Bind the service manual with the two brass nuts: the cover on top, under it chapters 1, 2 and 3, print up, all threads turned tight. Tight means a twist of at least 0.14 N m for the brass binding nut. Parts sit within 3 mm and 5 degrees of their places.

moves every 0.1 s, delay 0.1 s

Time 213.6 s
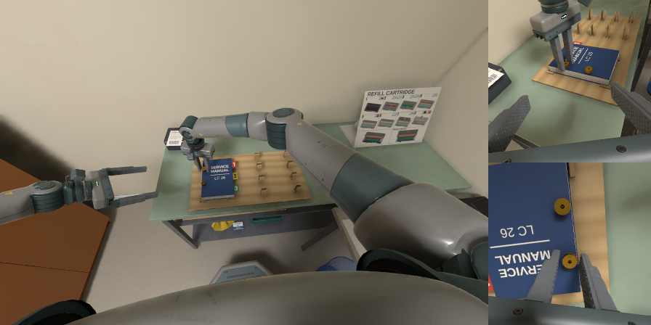C553 R450674370500600500400500496031e528583343 L408645337569553550559500419128e333559240 E492553

R501499499500450500500
R501499499500468500500
hold
R502499499
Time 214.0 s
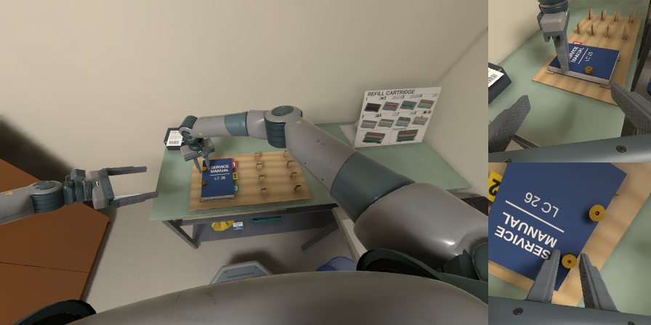C553 R450674370500600500412500452031e527582343 L408645337569553550559500419128e333559240 E492553

hold
hold
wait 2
R501499499500500500483
hold
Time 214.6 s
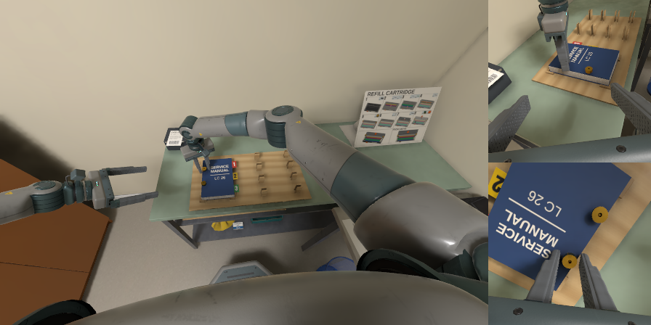C553 R450674370500600500412500452031e527582343 L408645337569553550559500419128e333559240 E492553

hold
hold
R501499499500504500493
R501499499500523500504
R501499499500546500500e499508497
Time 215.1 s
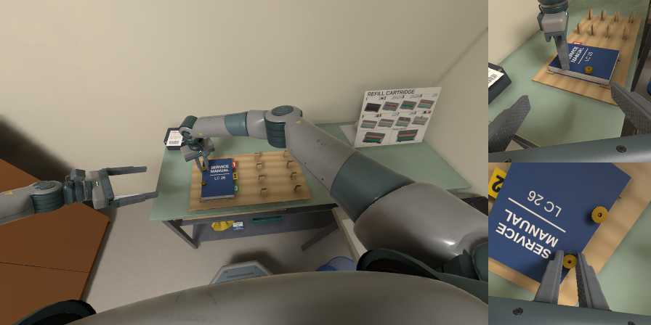C553 R450674370500600500411500454020e527582343 L408645337569553550559500419128e333559240 E492553

R501499499500563500500
R501499499500570500500
R502499499500572500500
R502499499500572500500
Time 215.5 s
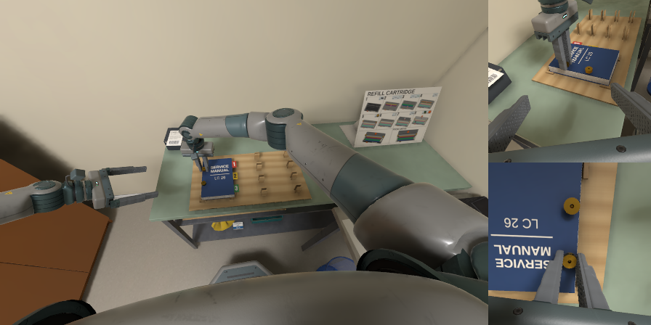C553 R450674370500600500401500510020e528584343 L408645337569553550559500419128e333559240 E492553

R502499499500573500500
R502499499500573500500
R502499499500573500500
R502499499500573500500
